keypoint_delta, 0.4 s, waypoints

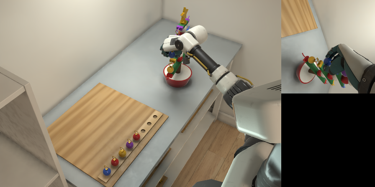R 143 818 1086, 15 87 48, -96 0 29, 28, tips 15 25 124, 21 68 125, 4 69 125, -12 63 122, -27 66 109. Base. Camera 1074, 0 70 71, 100 0 0

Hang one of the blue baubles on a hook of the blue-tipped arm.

R510509523487500504515500495t501507499i500496499m500498499r500501500l500500500 B500500500
